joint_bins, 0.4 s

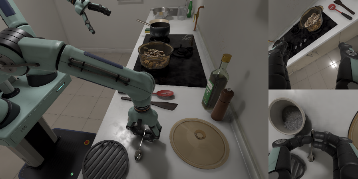R joints -17 62 -15 62 -27 70 1, 745 -116 8, 3 0 -100, 99 -12 3, 0, tips 0 -14 158, 15 9 159, -15 8 159. L joints 11 -34 -27 131 -3 37 -7, 369 503 309, 74 0 -67, -37 -83 -41, 152, tips 0 92 177, 15 -91 178, -15 -91 178. Torso joints 524. Camera 806 -479 581, -18 74 -64, 98 19 -6

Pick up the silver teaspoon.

126 124 127 126 126 136 125 0 128 128 128 128 128 128 128 128 128 128 128 128 128 128 128 128 255 128 128 128 128 128 128 128 128 128 128
